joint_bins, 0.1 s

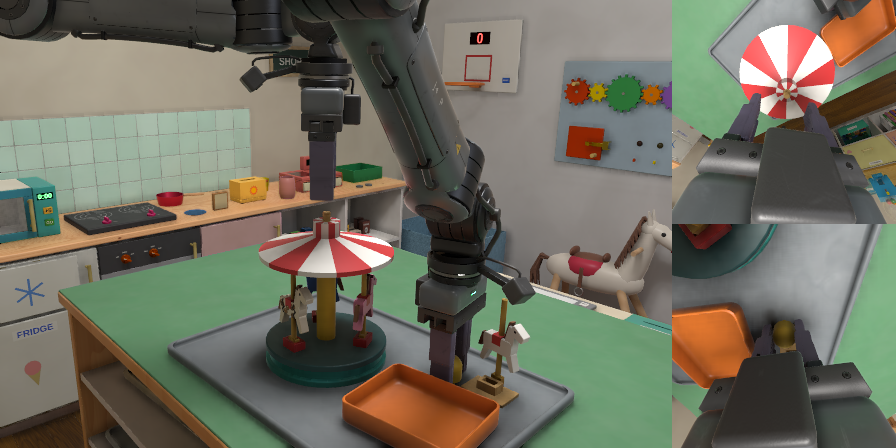R joints 5 -1 -16 47 -2 -52 -83, 358 -163 24, 0 0 -100, 98 18 0, 30. L joints -5 5 -44 100 -8 -93 7, 282 -4 248, 0 1 -100, -70 -71 0, 63. Torso joints 750. Base. Camera -203 -550 398, 66 71 -27, 73 -68 1

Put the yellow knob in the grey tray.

128 128 128 127 128 128 128 44 128 128 128 128 128 128 128 171 128 128 128 128
